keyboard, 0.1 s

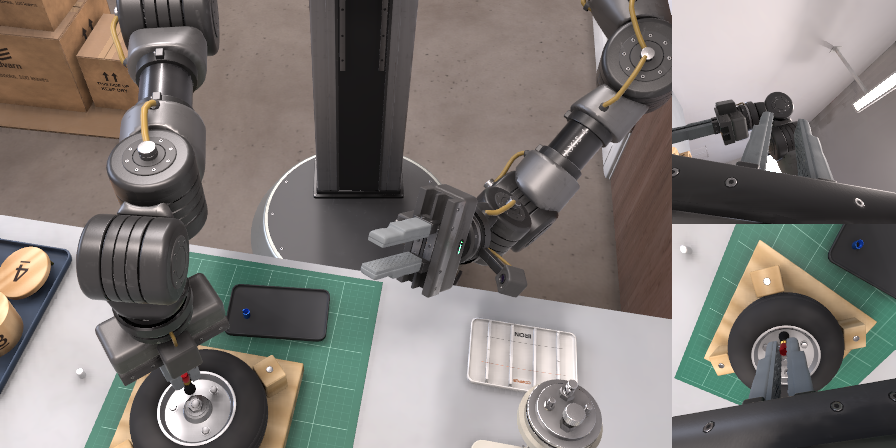R -168 655 322, 0 100 0, 83 0 56, 8. L 39 534 389, -68 -49 -55, 21 -85 49, 24. Camera 1554, -1 78 62, 100 1 0

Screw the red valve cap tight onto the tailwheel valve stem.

R> e11 x8
